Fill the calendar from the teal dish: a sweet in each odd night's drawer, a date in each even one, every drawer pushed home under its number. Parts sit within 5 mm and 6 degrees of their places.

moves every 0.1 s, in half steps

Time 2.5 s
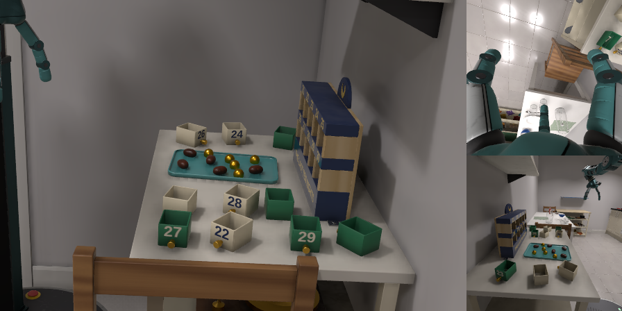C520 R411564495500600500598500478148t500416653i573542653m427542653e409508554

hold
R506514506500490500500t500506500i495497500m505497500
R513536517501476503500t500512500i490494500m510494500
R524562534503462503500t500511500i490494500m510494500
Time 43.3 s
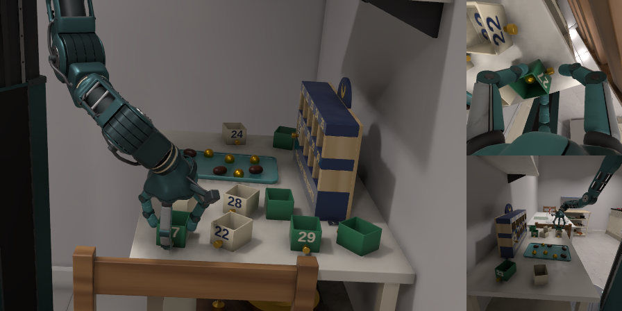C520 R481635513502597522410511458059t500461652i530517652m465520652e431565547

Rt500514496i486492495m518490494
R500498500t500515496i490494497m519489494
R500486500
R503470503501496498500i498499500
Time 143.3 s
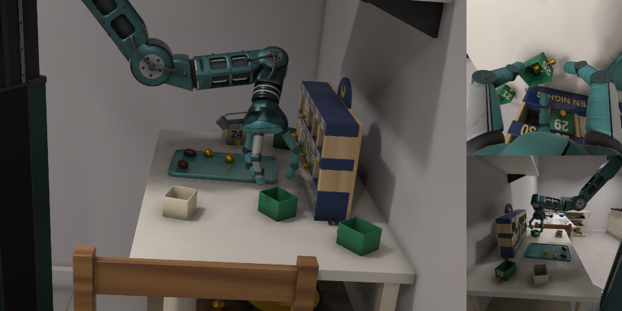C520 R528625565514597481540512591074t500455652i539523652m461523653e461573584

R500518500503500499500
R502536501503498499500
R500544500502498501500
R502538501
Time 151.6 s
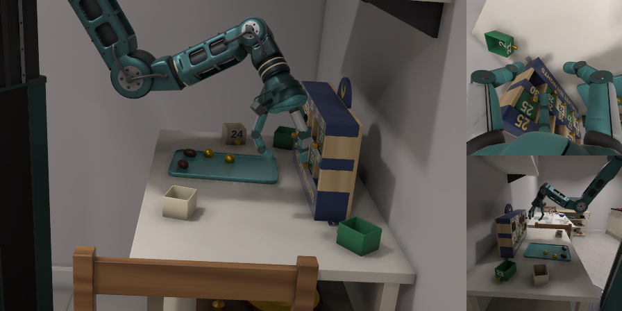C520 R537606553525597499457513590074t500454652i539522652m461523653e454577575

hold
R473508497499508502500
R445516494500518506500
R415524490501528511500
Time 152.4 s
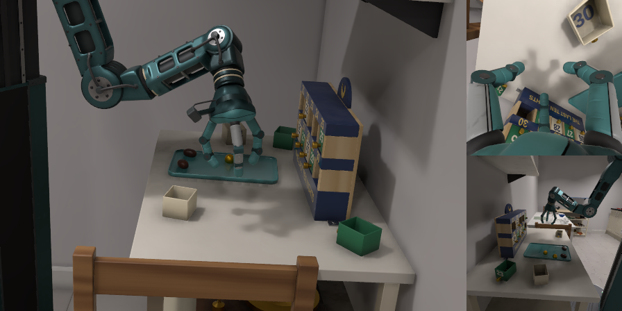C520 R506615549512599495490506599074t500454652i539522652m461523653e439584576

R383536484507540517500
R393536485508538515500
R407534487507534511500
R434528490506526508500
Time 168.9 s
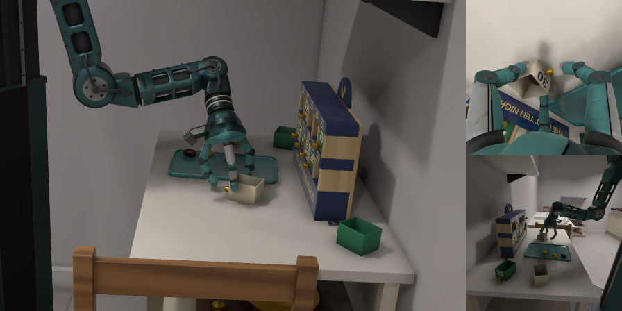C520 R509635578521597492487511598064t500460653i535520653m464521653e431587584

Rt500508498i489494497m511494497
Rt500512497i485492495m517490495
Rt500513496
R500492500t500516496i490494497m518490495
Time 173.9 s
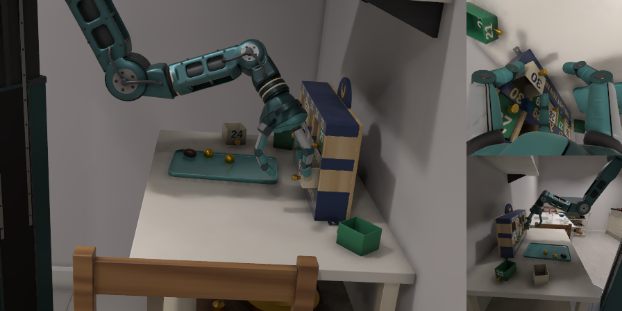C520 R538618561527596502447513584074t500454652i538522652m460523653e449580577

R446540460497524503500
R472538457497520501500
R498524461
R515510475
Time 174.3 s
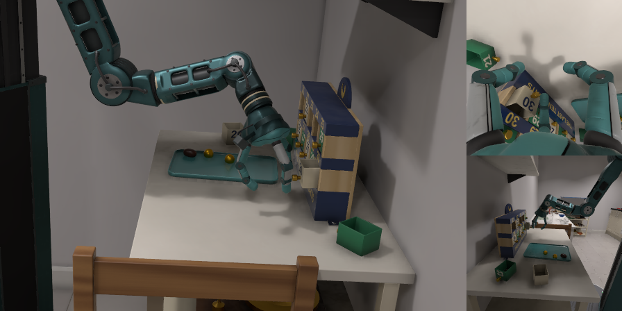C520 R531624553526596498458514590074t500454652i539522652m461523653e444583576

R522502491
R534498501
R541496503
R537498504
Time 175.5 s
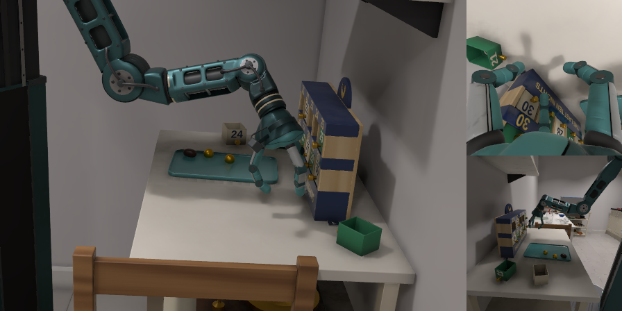C520 R537624552526596498458514590073t500454652i539522652m461522652e449580575

hold
hold
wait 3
Re503510499
Re504518499
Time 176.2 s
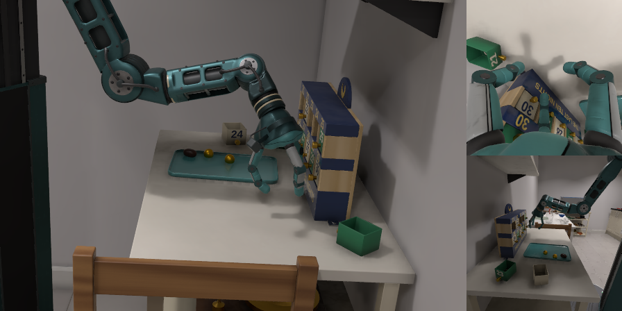C520 R537624552526596498458514590073t500454652i539522652m461522652e449580575

R500498500e504524499
Re507526498
Re509530499
Re509532499
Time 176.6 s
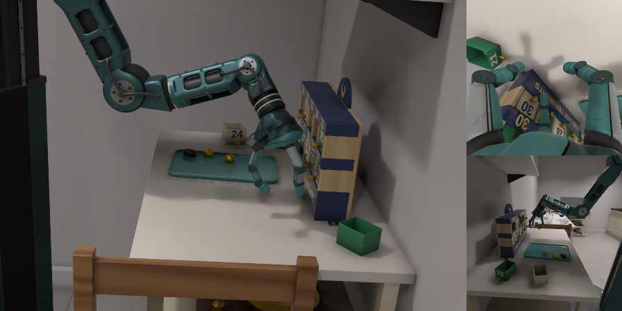C520 R537624552526596498458514590073t500454652i539522652m461522652e450586575

Re511534498
Re513536498
Re513536498
Re515534499
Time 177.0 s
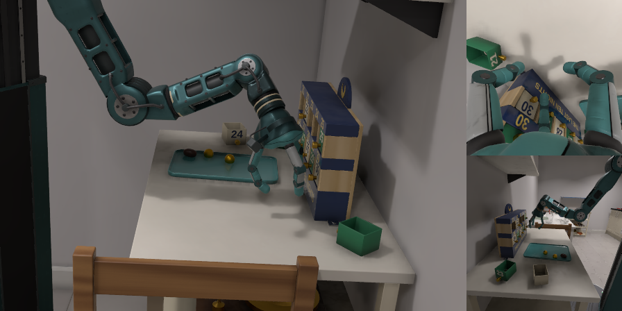C520 R537624552526596498458514590073t500454652i539522652m461522652e452593575

Re516534497
Re518534498
Re518534498
Re520532498
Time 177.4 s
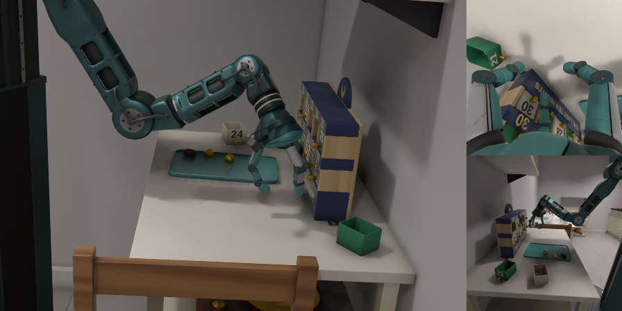C520 R537624552527596498458514590073t500454652i539522652m461522652e456601575

Re520532498
R500500500e518528498
Re516524497
Re513518498
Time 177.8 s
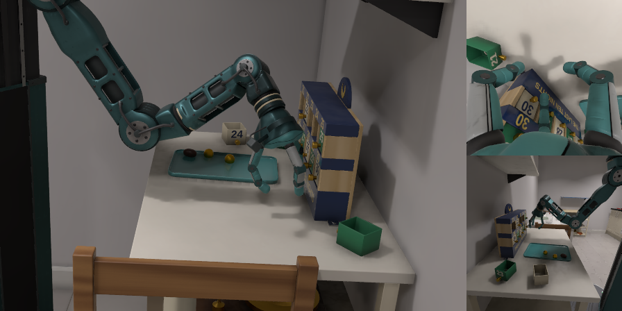C520 R537624552526596498458514590073t500454652i539522652m461522652e459607574

R500502500e511516498
Re509510499
hold
hold
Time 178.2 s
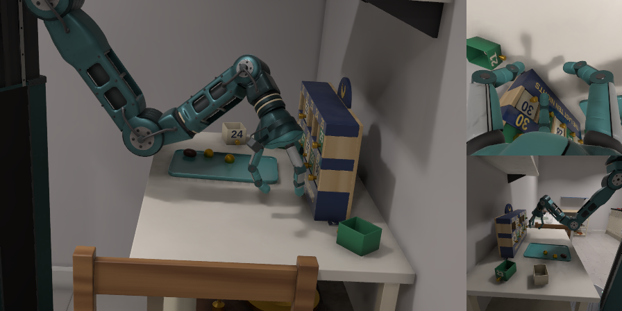C520 R537624552526596498458514590073t500454652i539522652m461522652e461609574

hold
R505500472500494500500i501501500m499501500
R514498441501488498500
R531496414499484497500
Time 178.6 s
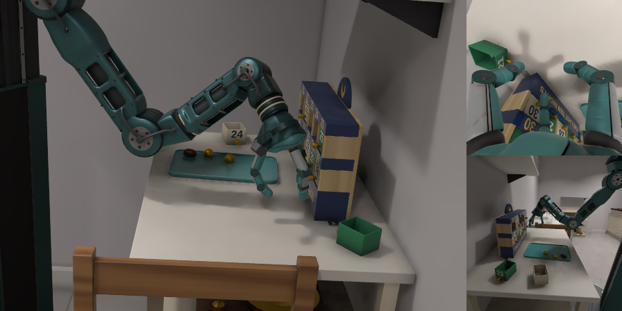C520 R539624545527596499453514587074t500454652i539523652m460523652e461608571

R550496403497482497500
R579496411494484498500
R600496430494486500500
R610496451492490499500
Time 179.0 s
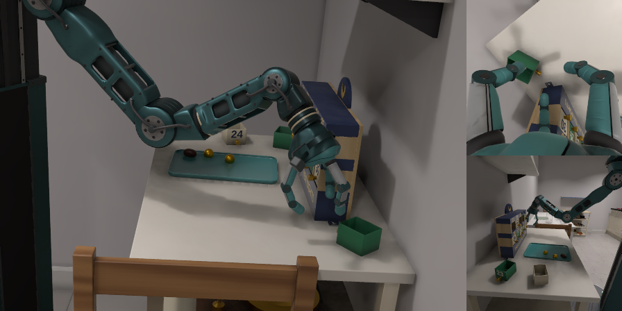C520 R556623528527596499444516581075t500454652i539523652m460523652e470599561

R605500464492492499500
R587502475494492500500
R570504481494494500500
R547506486
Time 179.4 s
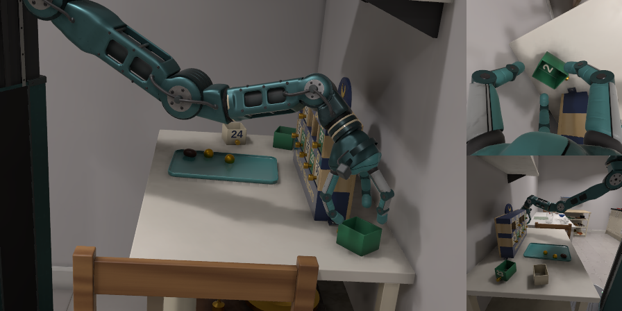C520 R572624522526597496440519578075t500454652i539523652m460523652e483581557

R532504494496498499500
R515502499498498499500
R508500503
hold
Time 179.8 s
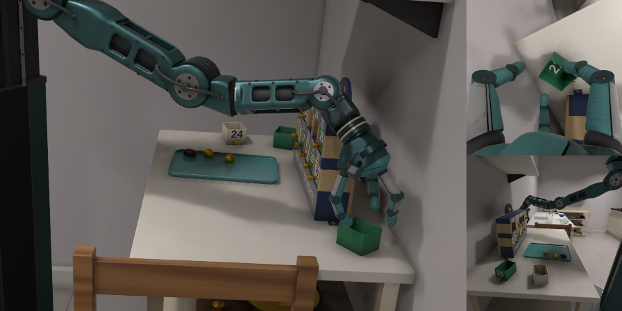C520 R575624522526596495439520577075t500454652i539523652m460523652e486575556

hold
R500502500
hold
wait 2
R499518502
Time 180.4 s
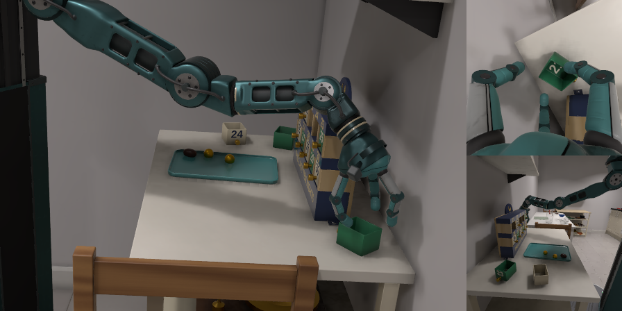C520 R575625522526596495439520577075t500454652i539523652m460523652e486575557

R499536502
R499544502498500499500
R500536500
R500526500
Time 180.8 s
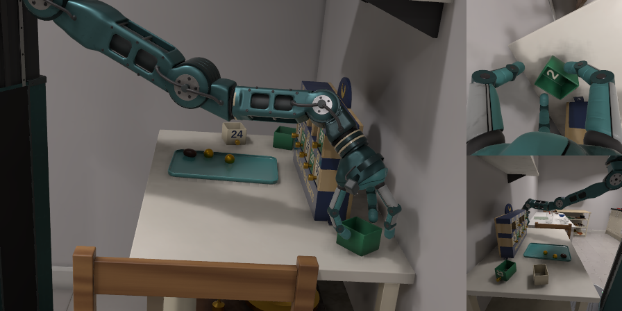C520 R575632522526596495439521577075t500454652i539523652m460523652e486576557

R500516500
R500506500
hold
hold
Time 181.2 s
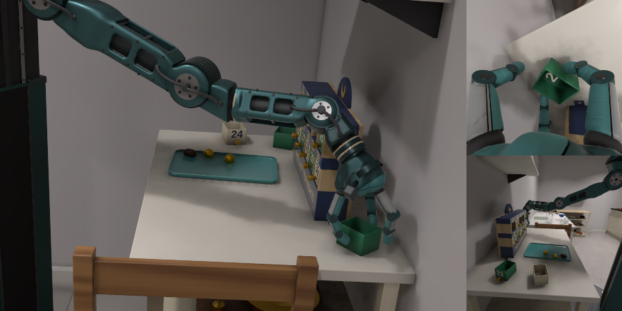C520 R575634522526596495439521577075t500454652i539523652m460523652e486575557

R500504500
R500506500t500503500i498499500m502499500
Rt500508500i493496500m507496500
Rt500502500i498499500m502499500
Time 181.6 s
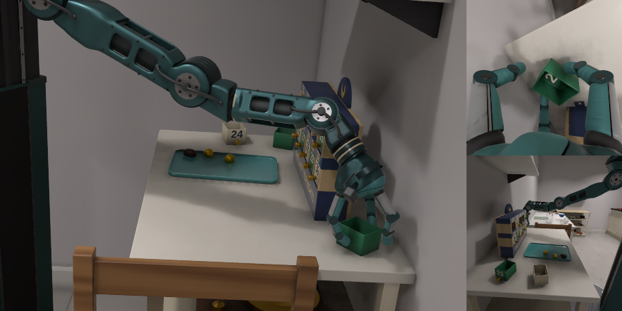C520 R575635522526596495439521577069t500458653i537522652m462522652e486575557

Rt500506499i492495499m508495499
Rt500510497i487492496m514492496
Rt500513497i483490495m518490495
hold
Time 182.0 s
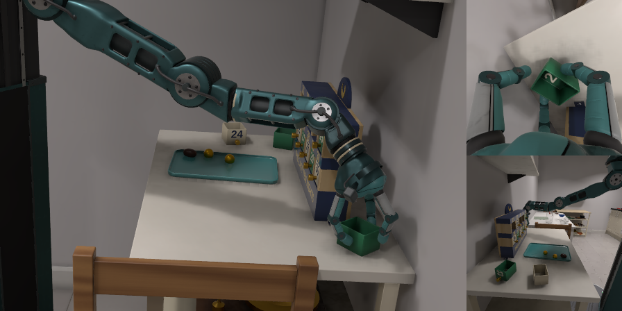C520 R575635522526596495439521577057t500469650i534520652m466520652e486575557

hold
hold
hold
R500498500
R500482500
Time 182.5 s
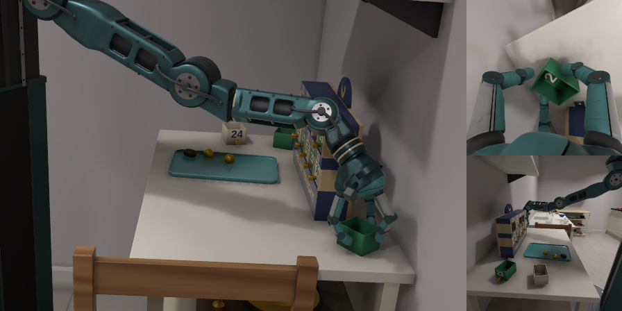C520 R575635522526596495439521577054t500472649i534520652m466519652e486575557

R496468499
R482470504500494500500
R463484509502490501500
R449494514502486501500
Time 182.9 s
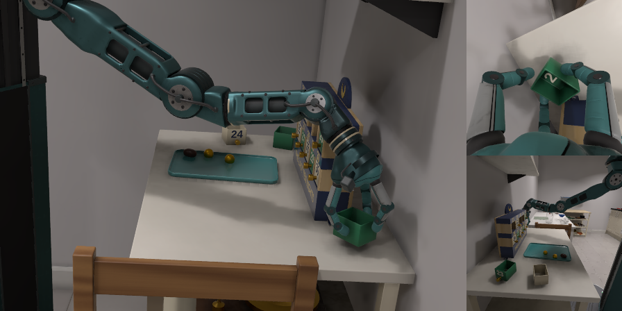C520 R572630523527596496437521575054t500472649i534520652m466519652e482583557

R446494516500486500500
R446496517500486500500
R445496519500486500500
R444498521502486501500
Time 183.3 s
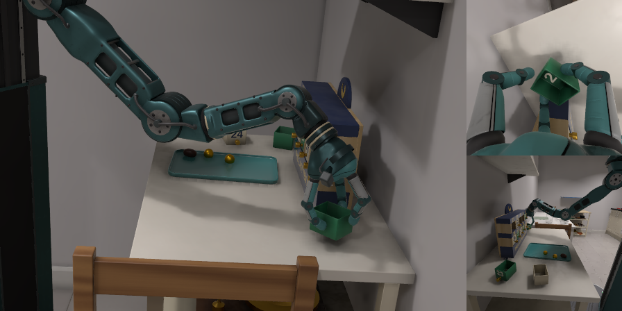C520 R560629527527596498430521568054t500472649i534520652m466519652e472596559

R443500525502486501500
R445500530502486501500
R447500537499486502500
R453500545499486502500
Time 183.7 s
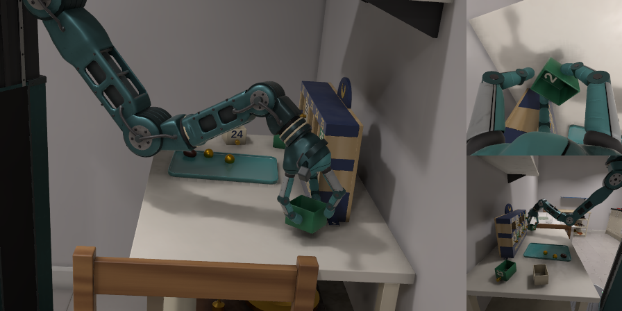C520 R549629533527596501423521561054t500472649i534520652m466519652e463605562

R459502552500488500500
R464502555502490501500
R467504561502490501500
R467504571501490503500
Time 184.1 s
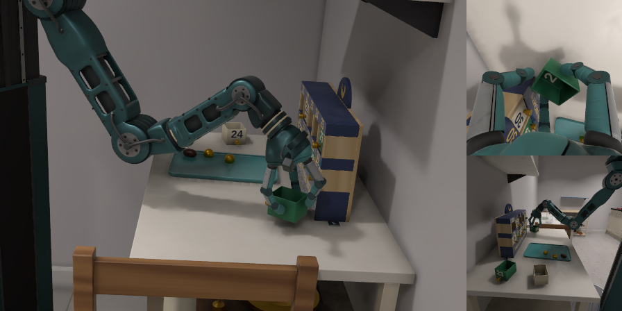C520 R541629544527596504419521555054t500472649i534520652m466519652e456611567

R466504581499488502500
R464502593500488500500
R461504603502486501500
R465504604502486501500
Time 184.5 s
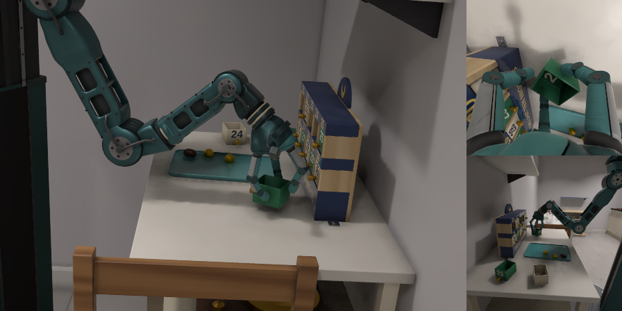C520 R534630563526596506414520547054t500472649i534520652m466519652e449616574

R470504593501488503500
R479504569501492503500
R487502544500494500500
R492502523
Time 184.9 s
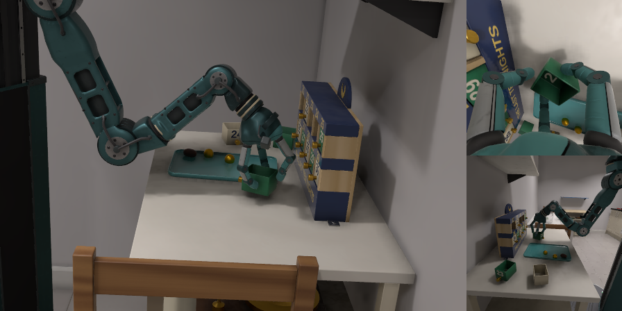C520 R529631578525596508411520542054t500472649i534520652m466519652e445618580

R497500509
hold
hold
R500500500
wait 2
R500500500
hold
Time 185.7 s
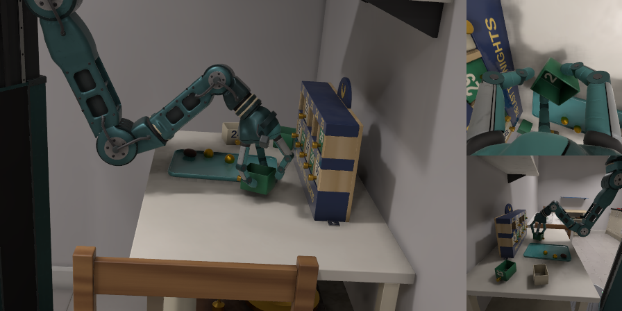C520 R529631580525596508411520541054t500472649i534520652m466519652e445618580

Re498494499
Re494486500
R500502500e488480498
Re485478499
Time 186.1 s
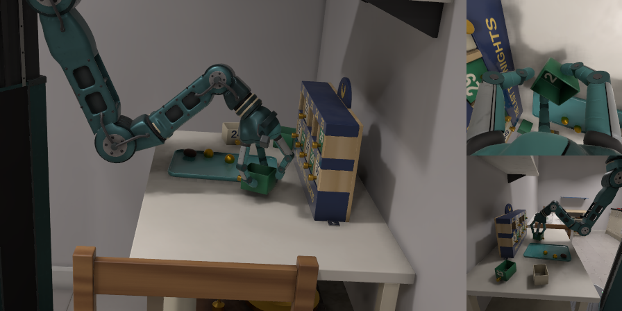C520 R529631580525596508411520541054t500472649i534520652m466519652e443616580

Re484474499
Re482470498
Re482466498
Re482464498
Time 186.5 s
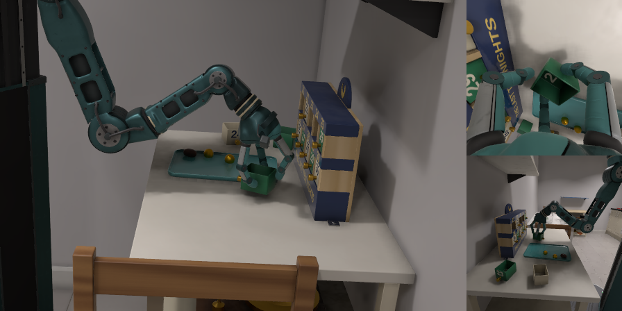C520 R529631580525596508411520541054t500472649i534520652m466519652e440610580

Re484462499
Re484462499
Re485462499
Re485462499
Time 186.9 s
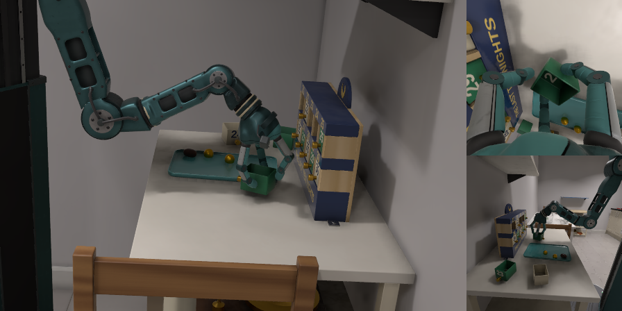C520 R529631580525596508411520541054t500472649i534520652m466519652e436602580

Re488460498
Re488458498
Re490458499
R500498500e492462499
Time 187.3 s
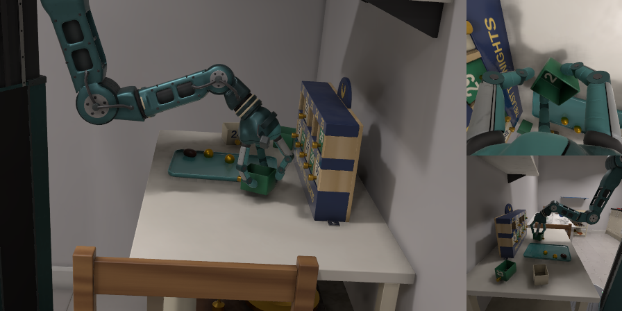C520 R529631580525596508411520541054t500472649i534520652m466519652e434594580

Re494468500
Re496474499
Re498480499
R498498499
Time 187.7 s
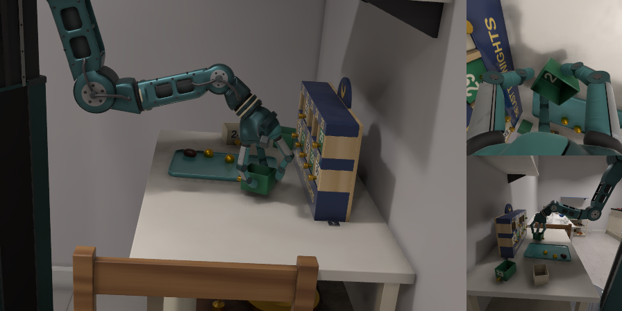C520 R529631580525596508411520541054t500472649i534520652m466519652e433588580

R498498499e500492500
hold
hold
hold
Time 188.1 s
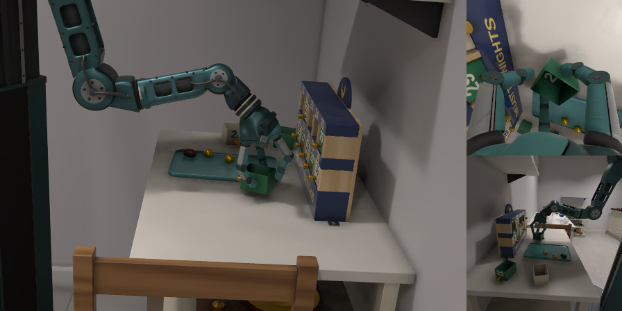C520 R529631580525596508411520541054t500472649i534520652m466519652e433587580

hold
R502510501497498501500
R501520503496496501500
R501520503496496501500
R499512502
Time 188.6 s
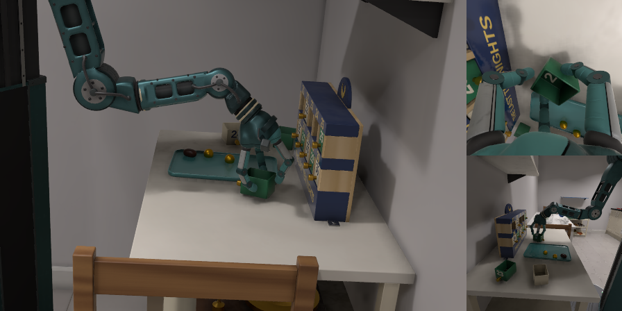C520 R529634580525597506410520539054t500472649i534520652m466519652e433587580

R502504501t500496501i489494497m510494497
Rt500488503i498499500m501499500
Rt500483503i505503501m495503501
Rt500487502i506503501m494504501
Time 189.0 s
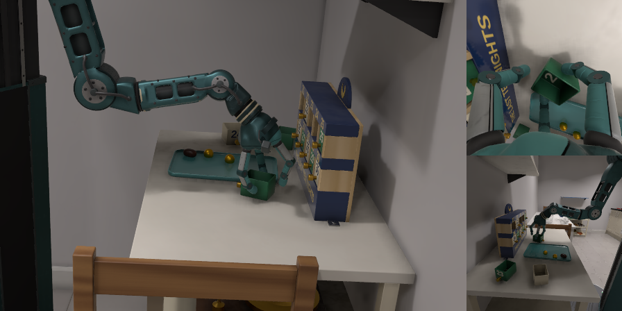C520 R529635580525597506410521539064t500461652i536521652m464521652e433587580

Ri505503500m494503500
Ri502501500m497502500
Rm499500500
hold
R498490499
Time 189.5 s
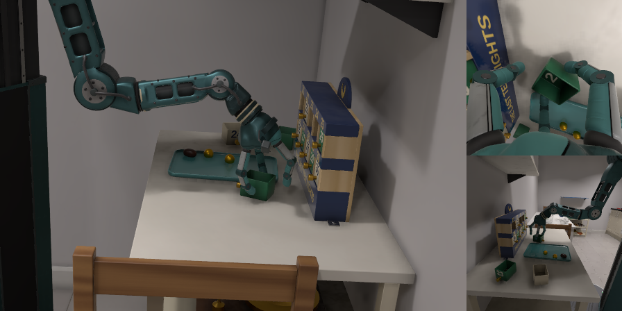C520 R529635580525597506410521539076t500455653i540523653m460523653e433587580

R498478499
R500462500
R498452506499502502500
R485456539498514506500
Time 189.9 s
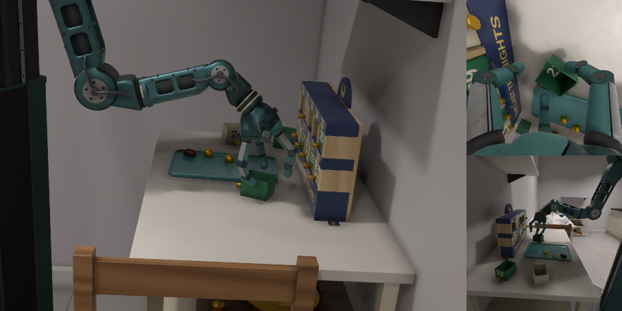C520 R529628580524597506410520539075t500455653i540523653m460523653e434587580

R467472578497526514500t500503500i497499500m503498500
R455488607499534516500t500509500i493496500m508496500
R449498618498536518500t500513500i489494500m511494500
R447508619500536519500t500513500i489494500m511494500
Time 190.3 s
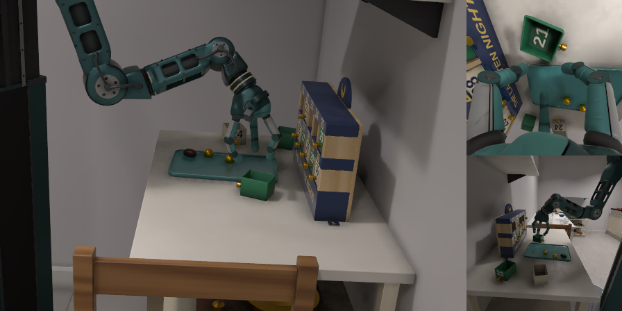C520 R520625599515599500419512557060t500463653i534520653m466519653e437585588

R450510616502534518500t500512500i489494500m511494500
R453514607503532516500t500506500i495497500m505497500
R460516592503528516500t500504500i495497500m505497500
R471514568502522513500t500504499i496498499m504498499
